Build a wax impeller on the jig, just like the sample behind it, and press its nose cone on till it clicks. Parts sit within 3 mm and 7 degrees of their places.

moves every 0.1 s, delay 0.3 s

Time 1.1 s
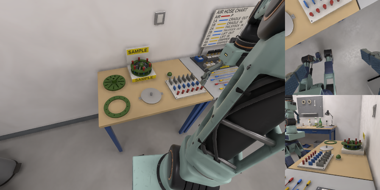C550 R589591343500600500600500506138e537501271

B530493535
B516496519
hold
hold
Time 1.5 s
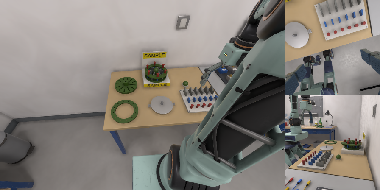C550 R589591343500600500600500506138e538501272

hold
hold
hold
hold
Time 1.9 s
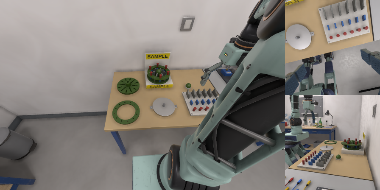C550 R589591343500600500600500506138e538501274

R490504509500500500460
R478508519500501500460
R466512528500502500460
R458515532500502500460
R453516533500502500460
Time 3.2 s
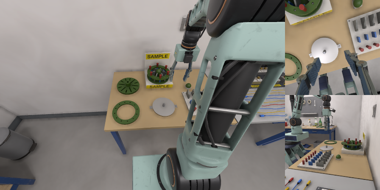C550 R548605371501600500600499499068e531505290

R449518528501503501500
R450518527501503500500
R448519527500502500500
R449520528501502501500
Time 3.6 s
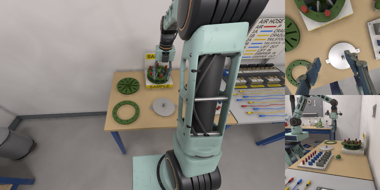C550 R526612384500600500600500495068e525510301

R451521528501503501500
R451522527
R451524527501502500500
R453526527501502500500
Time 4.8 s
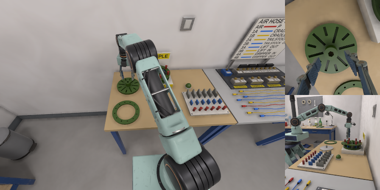C550 R471641415500600500599500486068e499551334

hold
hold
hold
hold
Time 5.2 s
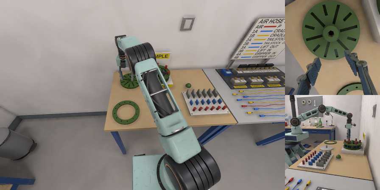C550 R470643415500600501599500486068e498552334

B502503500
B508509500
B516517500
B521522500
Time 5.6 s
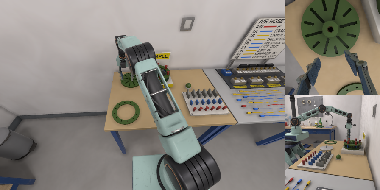C550 R470643415500600501599500486068e498552334

B520522500
B513515500
hold
hold
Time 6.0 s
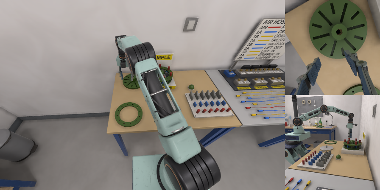C550 R470643415500600501599500486068e498552334

hold
hold
hold
hold
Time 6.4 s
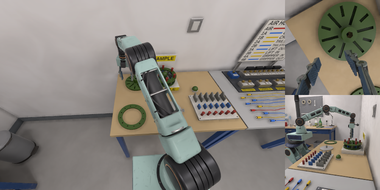C550 R470643415500600501599500486068e498552334

R512500505
R524500510
R531501513
R530501513
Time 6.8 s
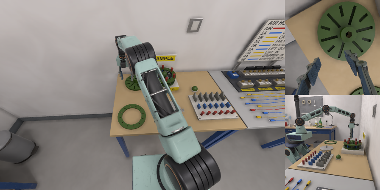C550 R470643416500600501599500486068e498552334

R524500511
R516499507
R508500503
hold
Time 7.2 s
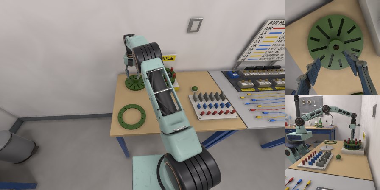C550 R483643421500600501599500486068e504553337

hold
hold
R501507505
R502514509
R502520507499500501500
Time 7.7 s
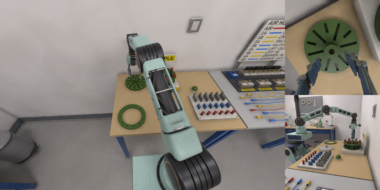C550 R486643422500600501599500486068e506554338

R501520503500500501500
R500517501
R499513500500500500462
R499507500
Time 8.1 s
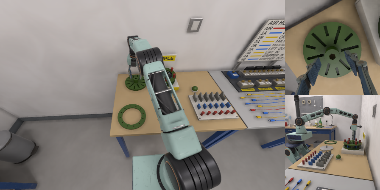C550 R486648424500600500599500486068e507560340

hold
hold
hold
hold
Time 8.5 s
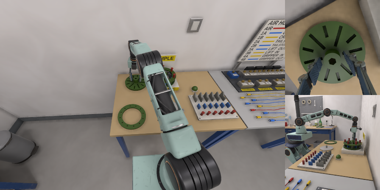C550 R486654425499600500599501486058e506563341

R500498500
R500487500
R500474500
R500469500
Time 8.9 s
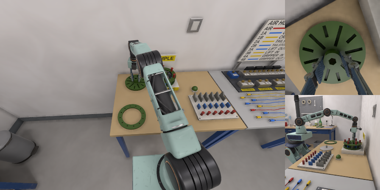C550 R486654425499600500599501486043e506563341

R502473496
R507481484500499500500
R512485469500497500500
R518490456500496500500
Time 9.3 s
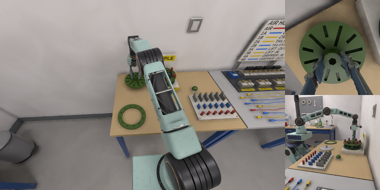C550 R486646425499600500599501486043e507559340

R524492450500495500500
R532495449499494499500
R537496451498494499500
R543497455498494500500
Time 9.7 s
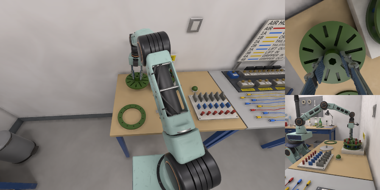C550 R491640413499600501599501490043e509540331

R546497461498495500500
R546498468498495499500
R540499476499496499500
R531499483
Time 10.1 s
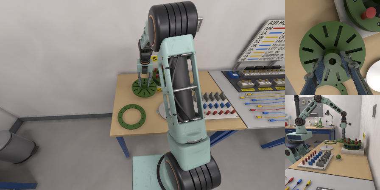C550 R506638392499600502600501499043e517522317

R523499488499499500500
R513499494
hold
hold
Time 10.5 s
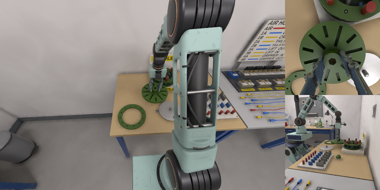C550 R523638381500600501600500505043e525515309

hold
R508499491
R518499480
R528498469
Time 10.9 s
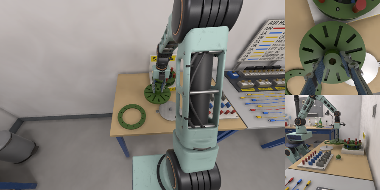C550 R526638379500600500600500505043e526515309

R533498464
R533499462
R530500466499499499500
R522503475
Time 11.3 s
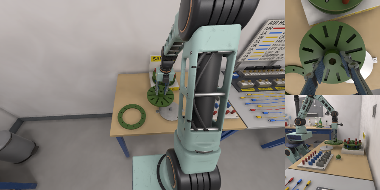C550 R533638372500600501600500505043e529511304

R516506482
R509509490
R503511496
R500511500
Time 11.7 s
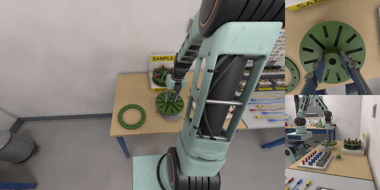C550 R546639358500600501600500506043e533507296

R500509501
R500507499
hold
hold
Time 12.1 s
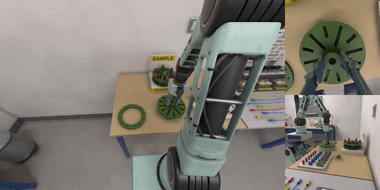C550 R548643355501600500600499506043e534508297

R500498493507500500500
R500492490514500500500
R500494494513500500500
R500501501506500500500
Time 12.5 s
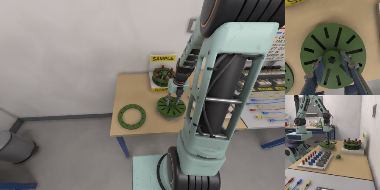C550 R548644356500600501600500506043e534508298

R500508504502500501500
R500508500
R500507498500500500500
hold
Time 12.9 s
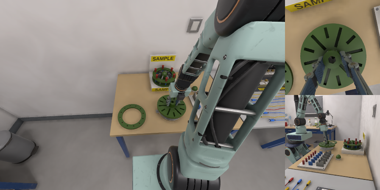C550 R548643354501598518600498506043e535504289

hold
hold
R499499493506499500500
R499493491514499501500
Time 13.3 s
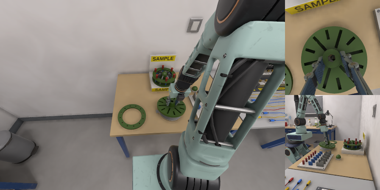C550 R548644355500598520600499506043e536505290

R500493494515499501500
R502499500510500500500
R502507503505500500500
R502510501
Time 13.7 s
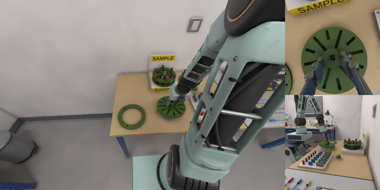C550 R548643353499595530600499507043e538503284

R500507499
hold
hold
hold
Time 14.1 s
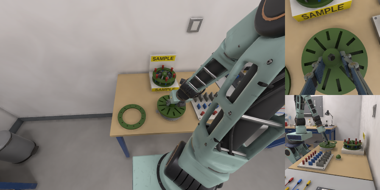C550 R548644354499592540600498507043e546504282

R500504494501500500500
R501502494503500500500
R501501495
hold
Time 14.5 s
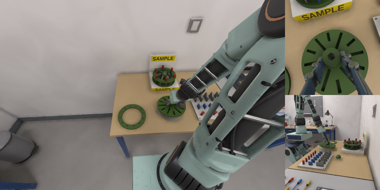C550 R548644355499591541600498507043e547504283

hold
hold
hold
R499497499
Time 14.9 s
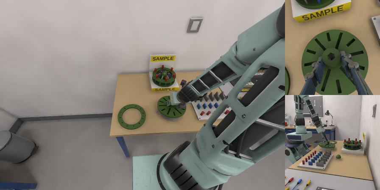C550 R549644353499590543600498506043e551504280

R499494499500499500500
R500494500501494500500
R501498499501488500500
R502499499501479501500
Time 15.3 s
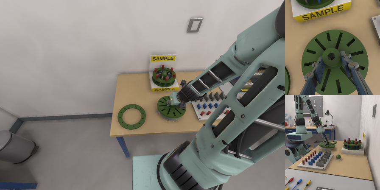C550 R548644353499590543600498507043e550504280

R501499499501471501500
R502498498503465502500e548516487
R502498498504462503500
R503498498505463504500
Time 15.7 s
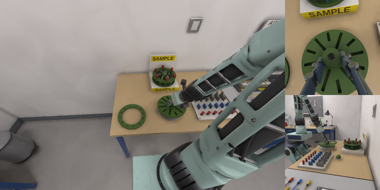C550 R549643353491590543597498525043e558505276

R503499498505465504500
R503500498504474504500
R502501499502481503500
R501501500501490502500
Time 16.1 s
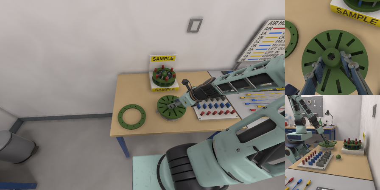C550 R550642352465587535569499572043e579514271

R500500500
hold
hold
R500502500501500500500
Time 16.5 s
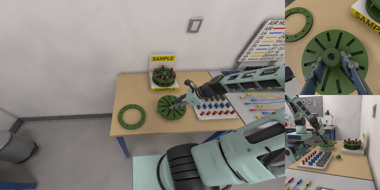C550 R551643352452584525544499590043e589522272

R501506499
R501508499
R500507499
R499504499
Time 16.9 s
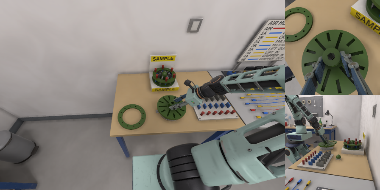C550 R551643352452584526544498590043e590522271

hold
R500499499500500500500
hold
hold
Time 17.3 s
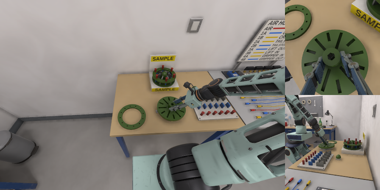C550 R551646351452584526544497590043e591524272

R500506499
R500512499
R499513500
R499510500499500500515
R499505499
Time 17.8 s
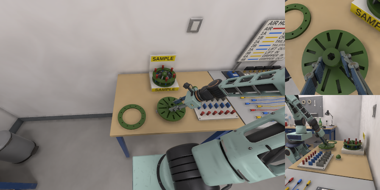C550 R551648351452584527544497590043e592524273

hold
R501500500
hold
hold
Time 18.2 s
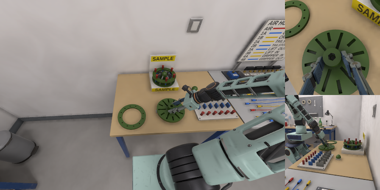C550 R551652351452584526544497590055e594527276

hold
R500488500
R500477500500500500464
R501473501499501500500
R505476503498504500500
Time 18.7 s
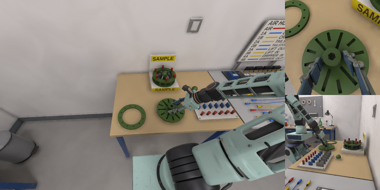C550 R551652351452584526544497590058e594527276

R517481510494511500500
R530487517491518499500
R536493521488522498500
R537497520487524496500
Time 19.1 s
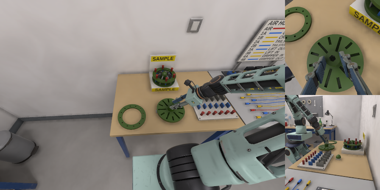C550 R552642352453585526547498588033e588520271

R536499520487525494500
R536500520487526493500
R536500520487525492500
R536501519487524490500
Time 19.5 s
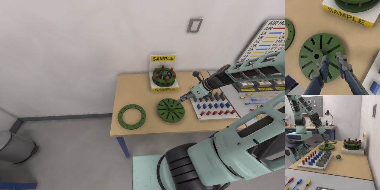C550 R566638359463590524571510569022e580516278

R537502520487524489500
R537503520487522488500
R534506518489518489500
R526508514492513491500
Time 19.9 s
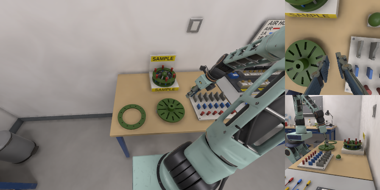C550 R582638368481597516592512536022e573516290

R516510508496508494500
R506511503498504496500
R502507500
hold
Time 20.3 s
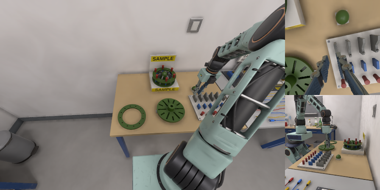C550 R596640375497600503600502508022e570522304

R500501500
hold
R499502500
R499509499
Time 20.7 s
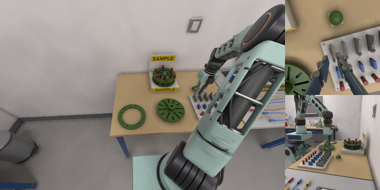C550 R597643376501600501600499504022e569524307

R500517498
R501522499500500501500
R500522500
R500517500
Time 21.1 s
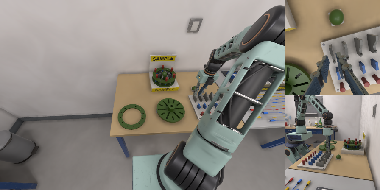C550 R597646376501600501600499505022e570524308

R500512500500500500478
hold
R500501500
hold
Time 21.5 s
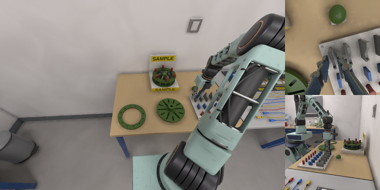C550 R597654375500600501600500505022e572528311

hold
hold
R500498500
R500489500
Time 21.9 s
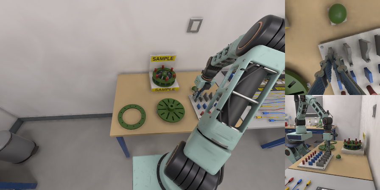C550 R597655376500600501600500504007e572529311

R500478500
R500467499500502500500
R498462499500506500500
R489467498500517500500
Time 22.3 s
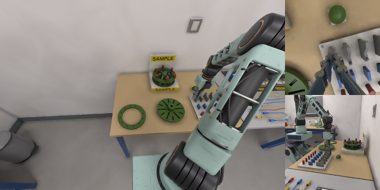C550 R597651375500600501600500505007e572528311

R479476496499530500500
R472485495499537500500
R469491494500539500500
R469496494500539500500
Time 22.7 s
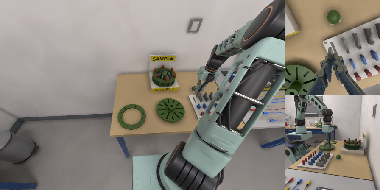C550 R594637375500600501599500486007e566521305

R470498495500540500500
R471499495499541501500
R472500494500540501500e483494496
R471500494500540500500e483494495
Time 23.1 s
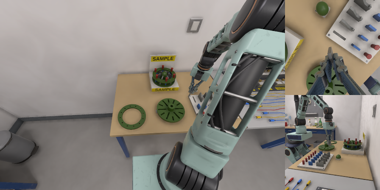C550 R581634372501600501575500433007e555515304

R472499494500540500500
R472500495500540500500
R471500495500540501500
R471500494500539500500
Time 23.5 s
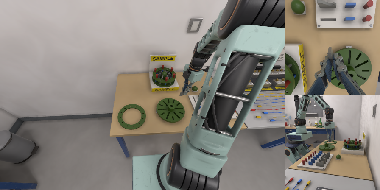C550 R568633370501600501524500403007e547512302

R470501494500540500500
R468503494500540500500
R468504494500539501500
R472507495500534500500
